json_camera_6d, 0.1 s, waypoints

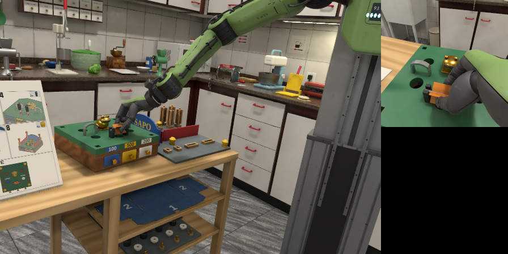R -241 3 1020, -46 88 -14, -72 -28 63, 3, tips 16 34 124, 16 58 125, 6 45 62, -11 43 55. Base. Camera 1225, 12 -95 -28
{"arm": {"position": [-0.241, 0.003, 1.020], "rotation": [-0.519, -0.388, -0.762, -0.723, -0.276, 0.633], "gripper": 0.003, "thumb": [0.016, 0.034, 0.124], "index": [0.016, 0.058, 0.125], "middle": [0.006, 0.045, 0.062], "ring": [-0.011, 0.043, 0.055]}, "base": [0.000, 0.000, 0.000]}

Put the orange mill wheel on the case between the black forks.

{"arm": {"position": [-0.241, 0.003, 1.020], "rotation": [-0.516, -0.382, -0.767, -0.722, -0.287, 0.629], "gripper": 0.006, "thumb": [0.016, 0.031, 0.124], "index": [0.016, 0.060, 0.125], "middle": [0.006, 0.045, 0.062], "ring": [-0.011, 0.043, 0.055]}, "base": [0.000, 0.000, 0.000]}
